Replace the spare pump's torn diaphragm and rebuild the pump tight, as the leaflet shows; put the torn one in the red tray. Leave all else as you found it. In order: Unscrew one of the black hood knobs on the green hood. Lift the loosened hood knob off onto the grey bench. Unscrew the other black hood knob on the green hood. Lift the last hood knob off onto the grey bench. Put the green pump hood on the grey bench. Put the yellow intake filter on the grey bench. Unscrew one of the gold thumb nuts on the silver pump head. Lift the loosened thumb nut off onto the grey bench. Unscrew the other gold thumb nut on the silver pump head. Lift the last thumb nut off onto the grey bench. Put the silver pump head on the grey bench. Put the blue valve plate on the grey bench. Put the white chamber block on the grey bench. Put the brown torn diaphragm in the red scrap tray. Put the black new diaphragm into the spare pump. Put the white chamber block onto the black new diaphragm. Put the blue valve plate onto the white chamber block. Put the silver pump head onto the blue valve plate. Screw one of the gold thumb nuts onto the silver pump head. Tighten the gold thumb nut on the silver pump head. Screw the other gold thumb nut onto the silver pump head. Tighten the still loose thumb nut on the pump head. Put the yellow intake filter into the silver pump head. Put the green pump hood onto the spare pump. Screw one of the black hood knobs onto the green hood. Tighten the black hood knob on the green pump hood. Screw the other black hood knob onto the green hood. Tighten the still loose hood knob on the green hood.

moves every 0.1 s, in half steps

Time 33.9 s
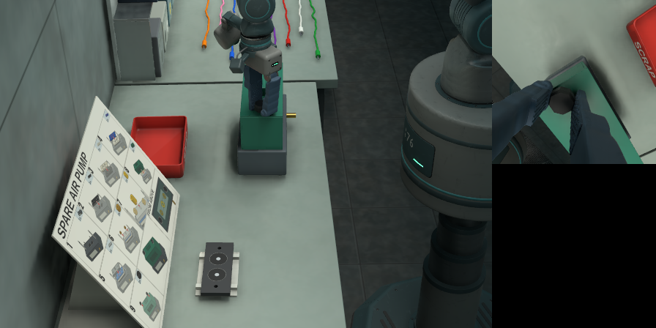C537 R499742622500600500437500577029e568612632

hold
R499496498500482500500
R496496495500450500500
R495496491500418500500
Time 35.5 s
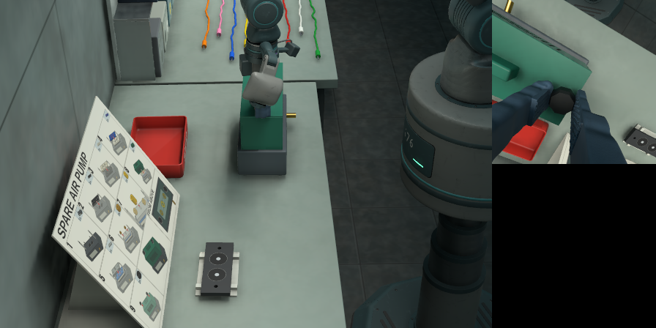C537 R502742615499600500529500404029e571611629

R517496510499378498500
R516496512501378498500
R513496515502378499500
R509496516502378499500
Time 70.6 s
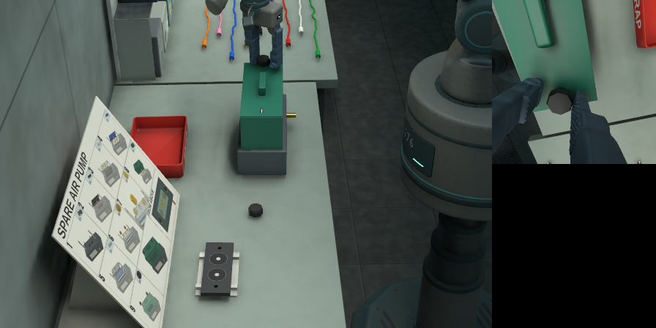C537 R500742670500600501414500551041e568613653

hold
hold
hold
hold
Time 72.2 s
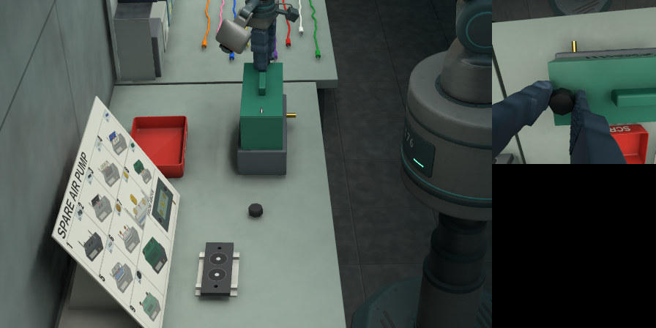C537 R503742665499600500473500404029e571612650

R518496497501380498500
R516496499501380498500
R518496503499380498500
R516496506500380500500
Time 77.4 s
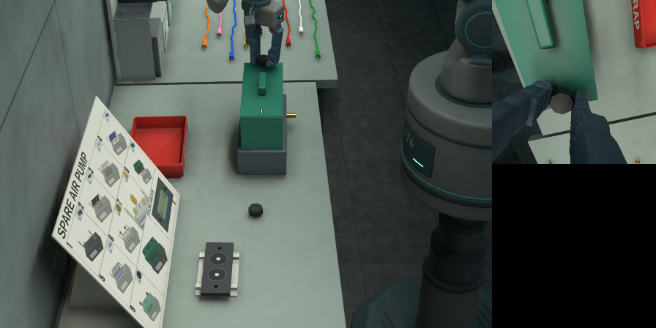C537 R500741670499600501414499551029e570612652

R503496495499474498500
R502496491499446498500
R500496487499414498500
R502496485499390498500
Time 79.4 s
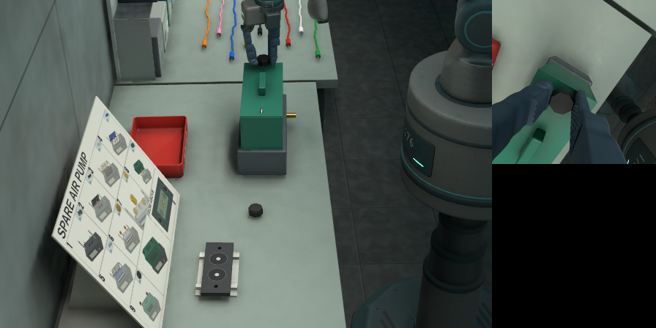C537 R507741670500600500595500533029e574610652

R498496507500400500500
R497496505501426502500
R500494500500460500500
R501492498500486500500
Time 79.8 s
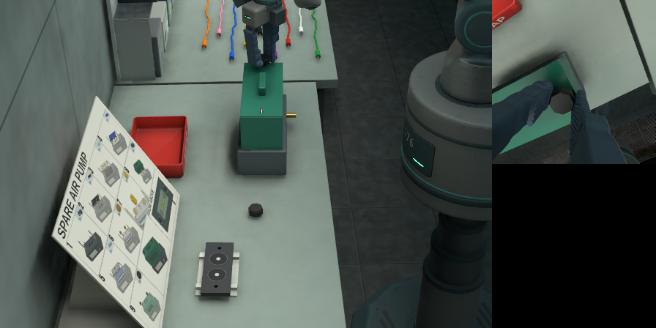C537 R506741671500600501571499570029e573610652

R503494497500498500500
hold
R503496497
hold
R503494497
R504476499
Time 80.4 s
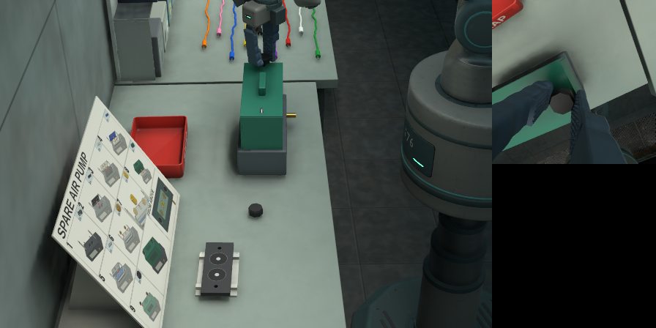C537 R506740671500600501571500571029e574610652

R503458503500504500500
R503454526500514500500
R504472555500528500500
R505520588500542500500
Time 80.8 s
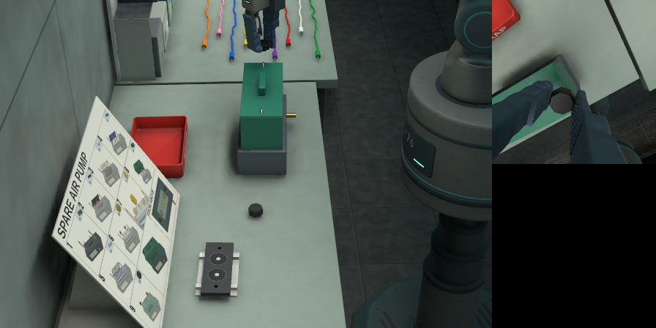C537 R506733676500600500577500564029e577608653

R507568602500548500500
R506600586500540500500
R506608557502528501500
R505608526504514501500
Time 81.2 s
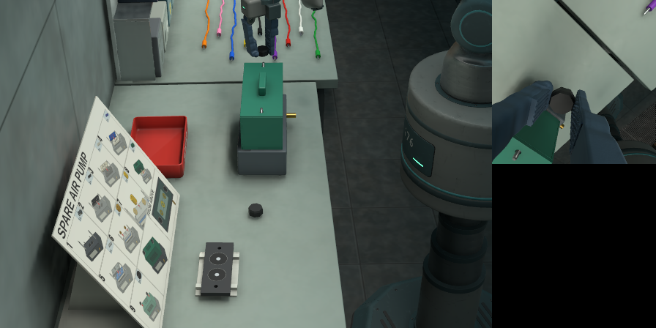C537 R507751694500600499592500540029e567617665

R504608507
R504602499
R503592497
R504574499
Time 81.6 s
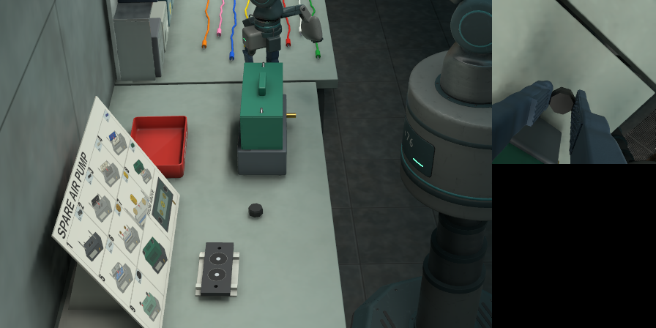C537 R507773695500600501593499538029e556629671

R502558499
R502538499
R503522497
R503510497
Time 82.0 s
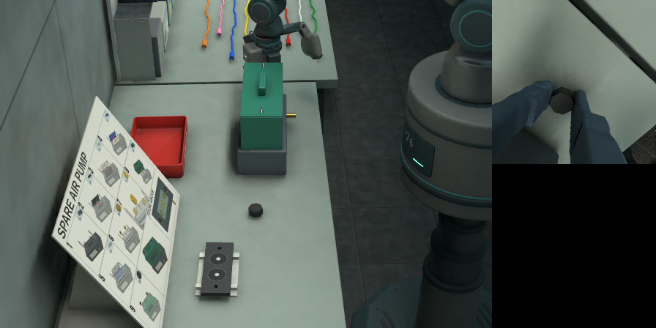C537 R507782695500600501593500538029e551635674

R503504497500500500511
R502500499
hold
hold
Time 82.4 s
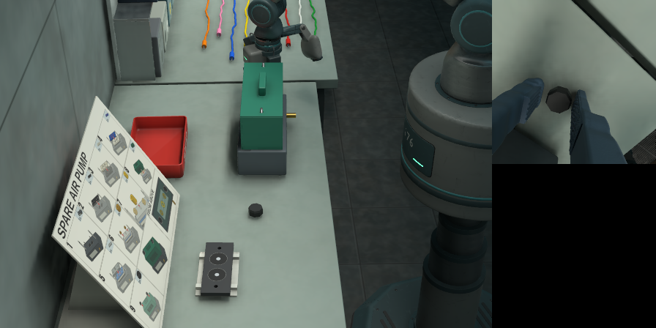C537 R507783695500600501593499538040e550636674

hold
hold
R504476499
R506448500
R506416500
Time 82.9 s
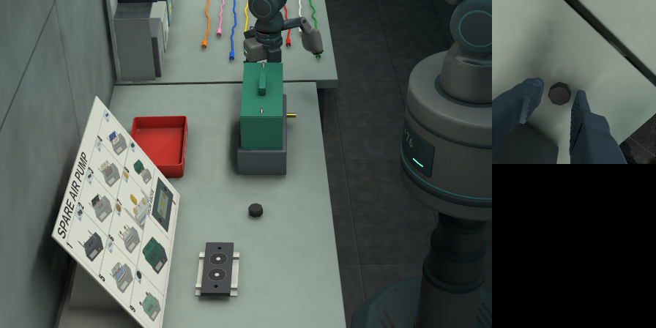C537 R508777695500600501593499538040e553632673

R506396500
R502384499
R502384493500502500490
R500384471500506500500
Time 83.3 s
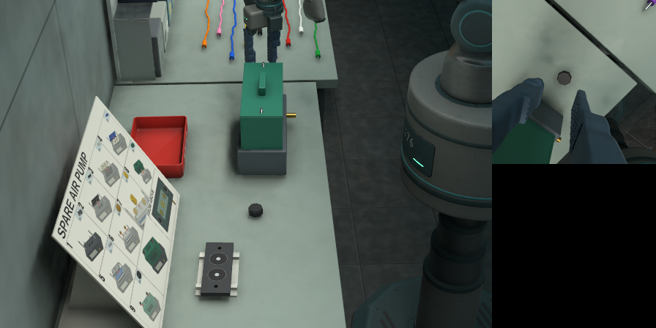C537 R508753694500600501593500537037e565619667

R498388444500512500500
R497398411500520500500
R498416384498528499500
R497446368498532499500
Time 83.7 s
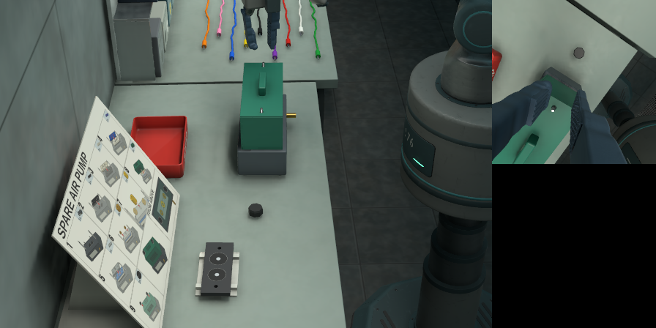C537 R507734675500600501598500521030e576609654

R496476366498532501500
R497494368498530501500
R498498378498530501500
R497500405498522501500
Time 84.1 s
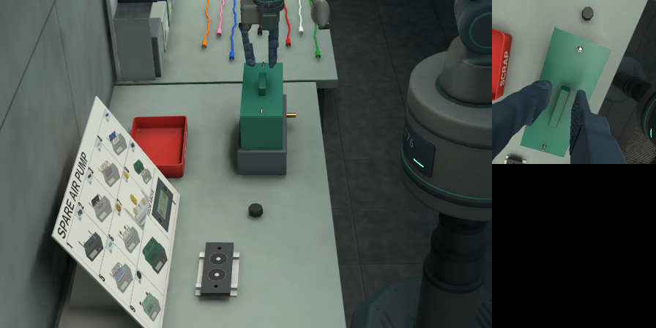C537 R506732649500600502600500500030e579606643

R498500436498514501500
R501500468498508501500
hold
hold
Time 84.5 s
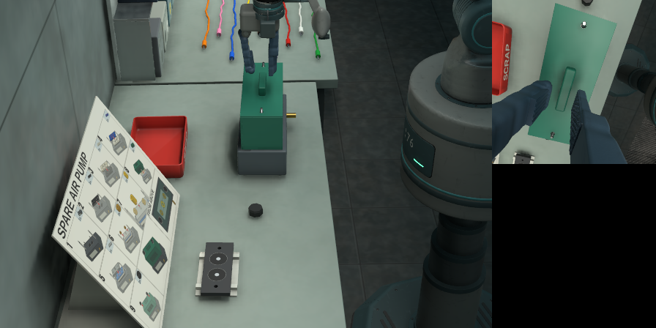C537 R506732643500600501600501495030e579606640

R502498499
hold
hold
R502500499
hold
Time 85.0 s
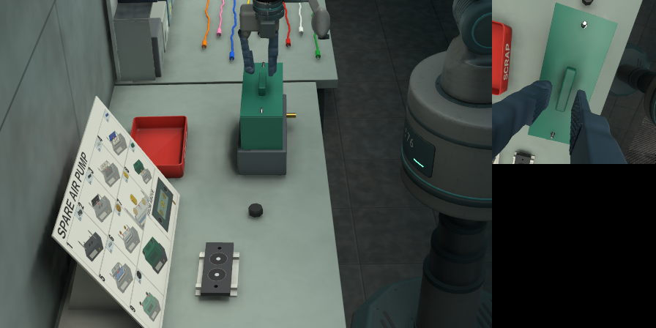C537 R506733643500600501600500495030e579606640

hold
hold
R501518498
R501536498
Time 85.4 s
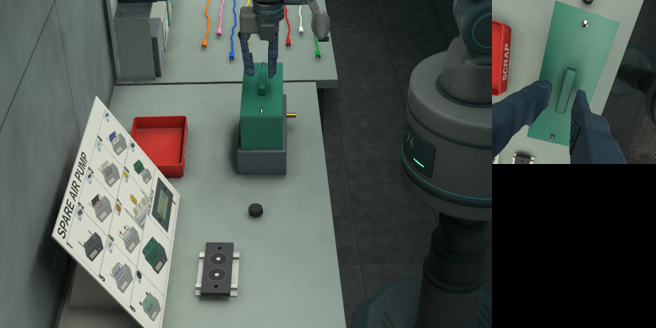C537 R506735643500600501600500495030e578607640

R501542498499500498500
R502534499
R498520501
R496508499
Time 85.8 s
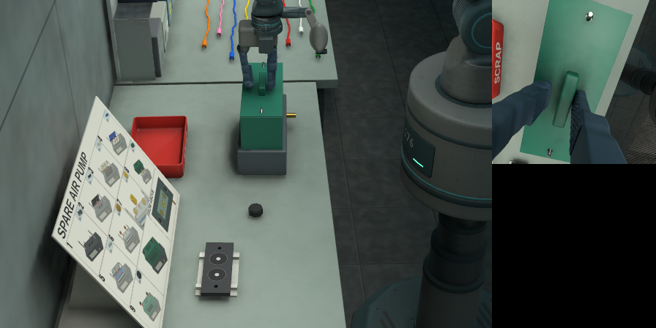C537 R505742643500600501600500495030e573610641

hold
hold
hold
R502498499500500500470
hold
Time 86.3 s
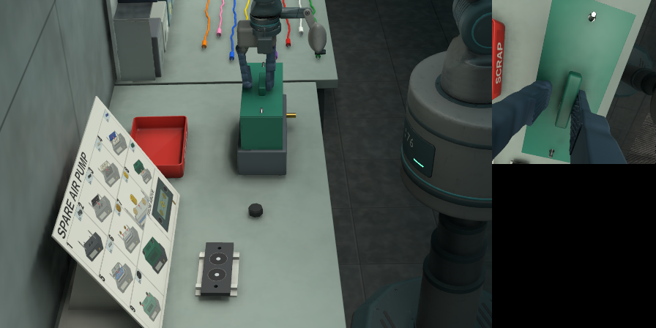C537 R505742643500600501600500495030e572610641

hold
hold
hold
hold
hold
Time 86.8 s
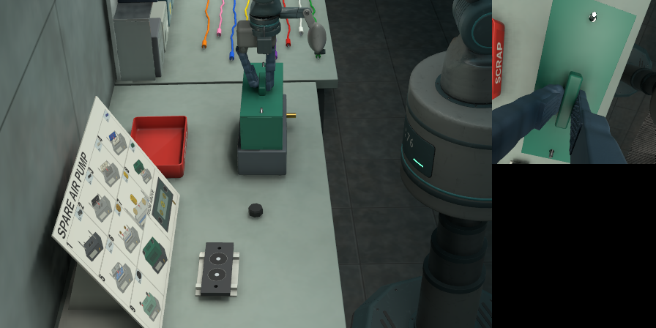C537 R505742643501600500600499495015e572610641

hold
R504474499
R504448499
R502414499
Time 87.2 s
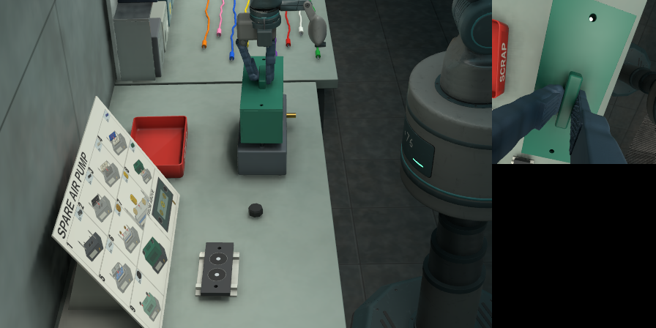C537 R505736643501600500600499495015e575608640

R502392499
R501380498
R502386493
R502414472
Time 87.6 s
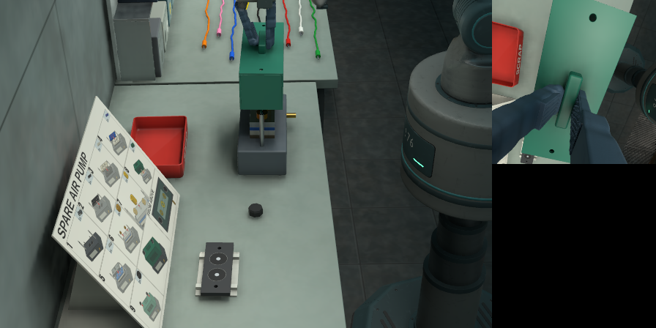C537 R505713642500600500600500495015e587603640

R503444445
R504472407501498502500
R507488381
R507496367
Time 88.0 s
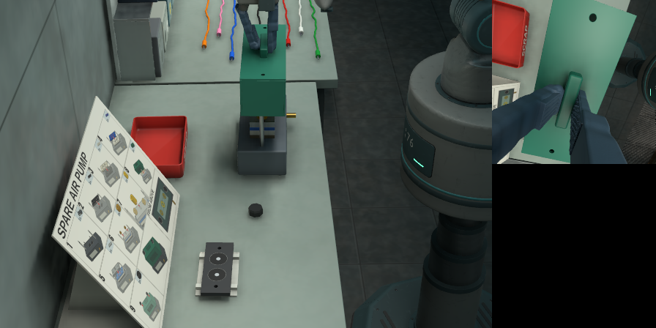C537 R506708623500600502600500496015e591602635

R506496365498500501500
R506498365
R507508367
R507536367
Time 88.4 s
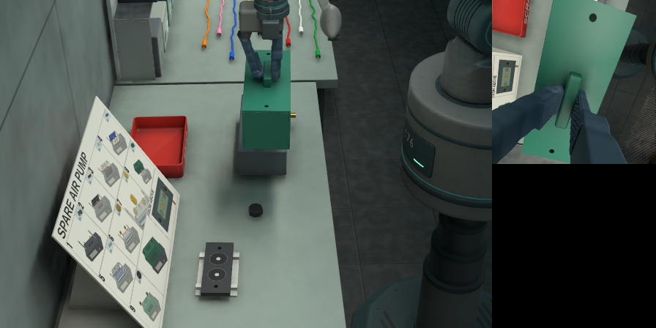C537 R507710595500600501600500495015e588603626

R506568365
R506594365
R507608367
R507612367
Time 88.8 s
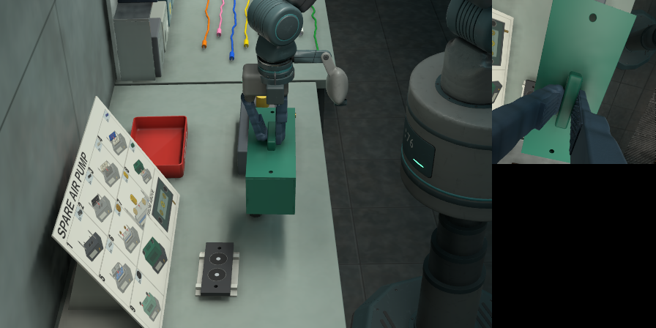C537 R508730567500600501600500495015e577611611

R507612367
R505606367
R507598373
R506580392
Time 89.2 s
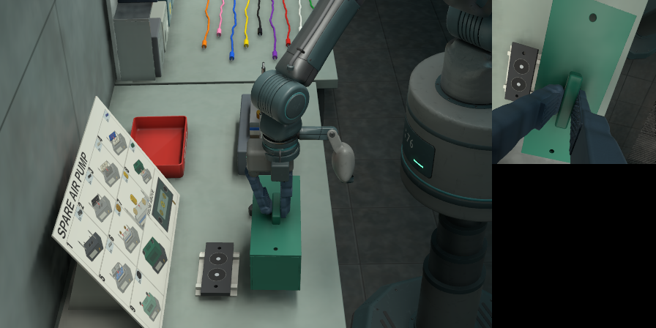C537 R509751539500600502600500496015e567627592

R505562417
R502540456
R500526485
R500512500
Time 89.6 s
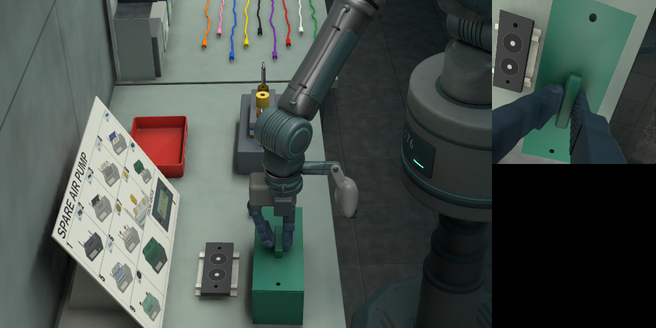C537 R510760531500600501600500496015e564636583

R501506502498500501515
hold
hold
hold
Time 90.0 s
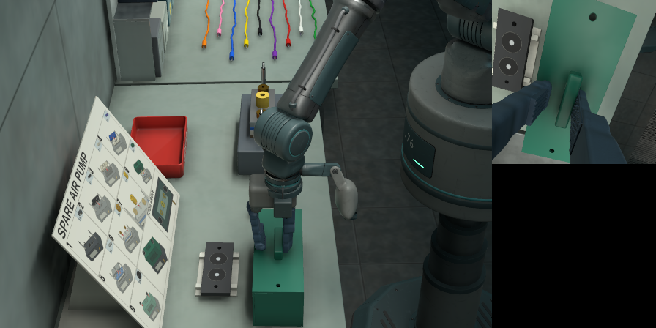C537 R509761530500600500600500496030e564637583

hold
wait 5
R500496506
hold
hold
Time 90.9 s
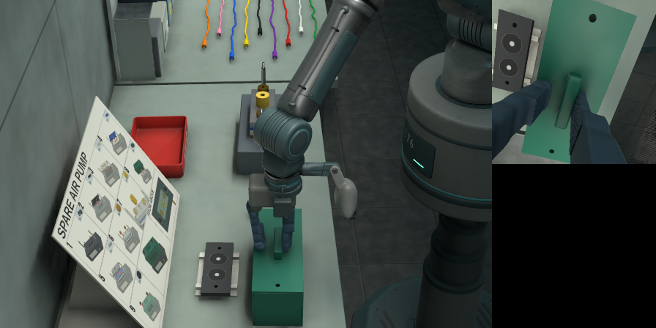C537 R509761531500600500600500496030e564636583

hold
R505474503
R507448504500502500500
R507414508500506500500
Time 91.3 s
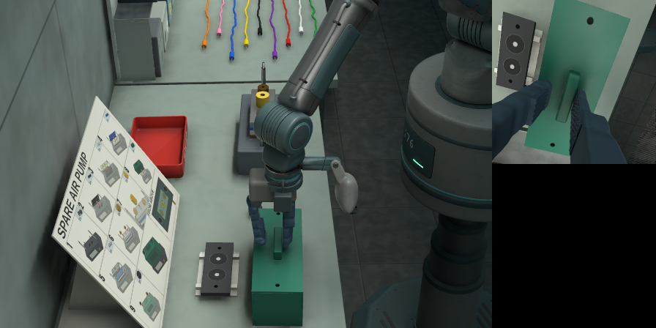C537 R510756531499600500600500495030e565634584

R502398522500514500514
R497398553500540500500
R492416588502566499500
R489448614500588500500
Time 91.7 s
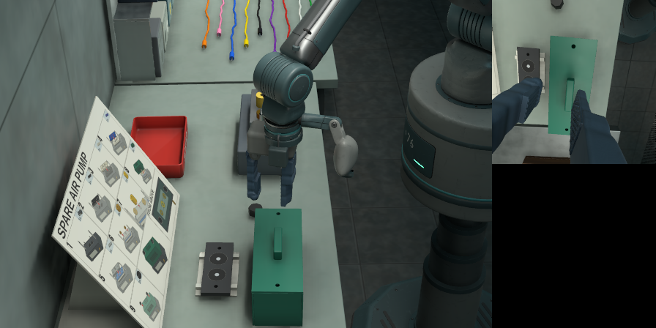C537 R509737541499600500595501469044e571622595

R489476628500600500500
R489494634499606498500
R487496635502606499500
R487498635502606499500
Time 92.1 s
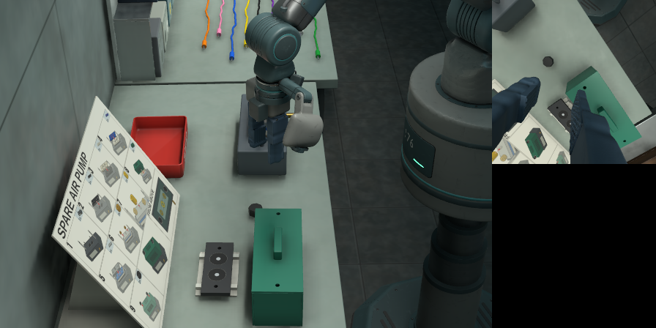C537 R506734568500600500549500413044e573614609

R489498634502606499500
R490498636502606499500
R487498635502606501500
R487498635502606501500
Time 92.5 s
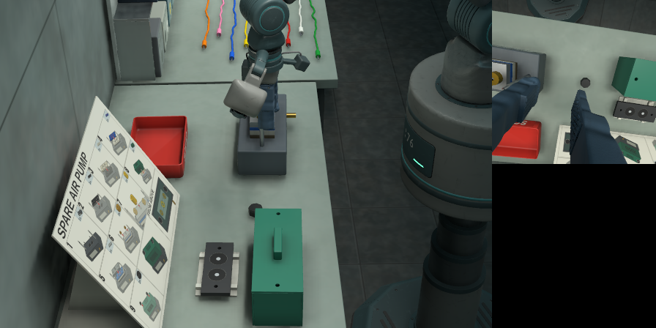C537 R503734595500600499474500403044e574610621

R487498635502606501500
R487500635502606501500
R487506633502604501500
R487526629502602499500
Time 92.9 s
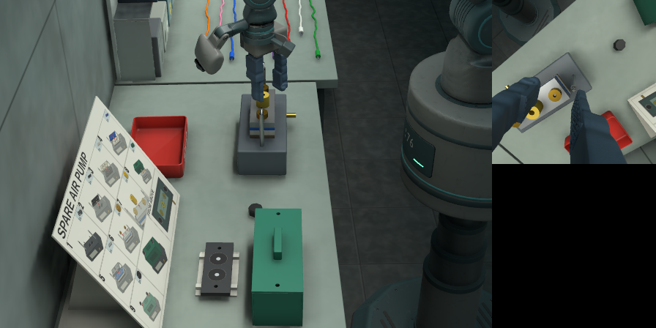C537 R500734623500600499414499448044e574609633

R490546622502596499500
R490546595504574501500
R495532562504550501500
R498514528502524501500
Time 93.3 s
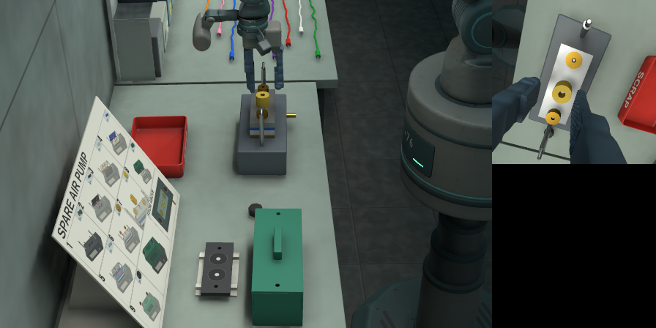C537 R498743643500600499400500501044e568613641

R500504508
hold
hold
R501498498502500499500
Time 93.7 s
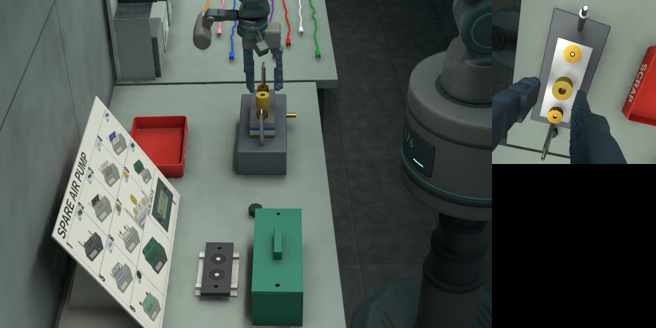C537 R498744644500600500400500504044e567613641

R501500498
R501518498
R503538497
R504544499
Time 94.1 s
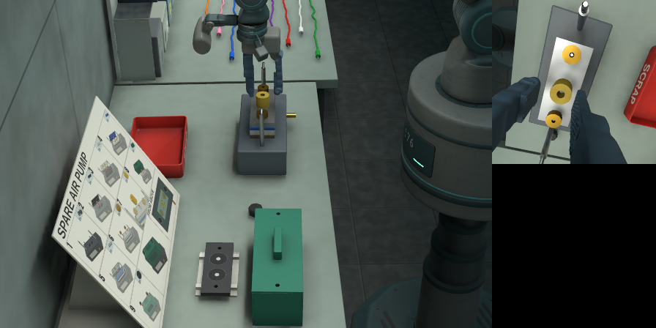C537 R498748644500600501400500505044e564615641

R504534499
R508520500
R510508497
hold
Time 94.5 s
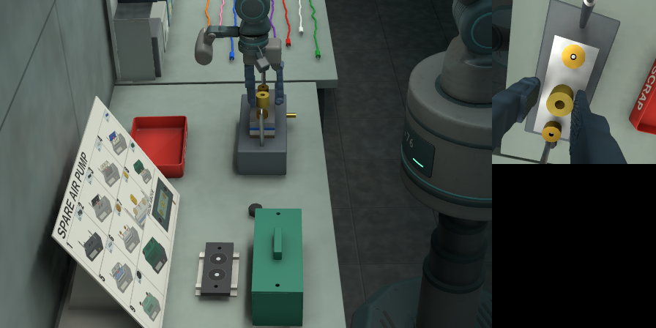C537 R499753644500600500400500505044e562617641

R504498499
R502498499500500500482
hold
hold
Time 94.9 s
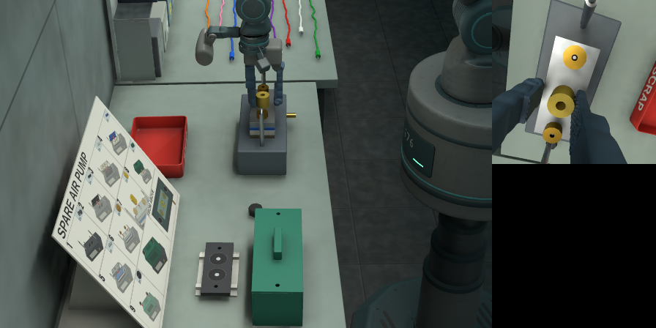C537 R499753644500600500400500505031e562617641

hold
hold
hold
R502496499500500500496
R502494499
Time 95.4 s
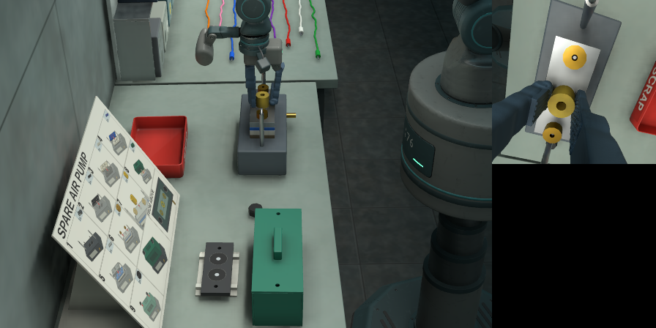C537 R499753644500600500400500505029e562617641

R502474499
R503448497
R501420483501498502500
R500410463
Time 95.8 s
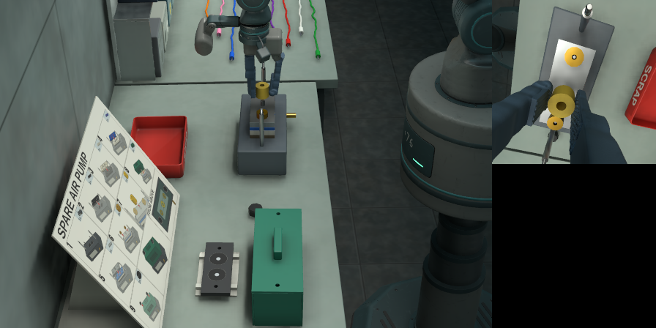C537 R499745643500600500400500504029e567613641

R495430426500496500500
R490460395499494498500
R486484373499494498500
R487498368498494501500
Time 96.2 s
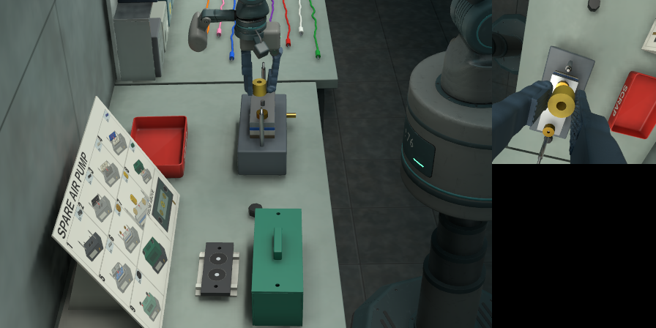C537 R496735624500600501400500501029e571611632

R489520376498494501500
R491546390498494501500
R494578423
R497602455
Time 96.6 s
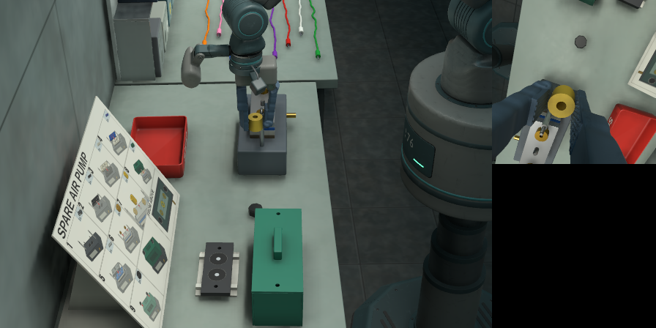C537 R494743601500600501400500497029e564617621

R499612484
R501614498
R503606503
R503596503
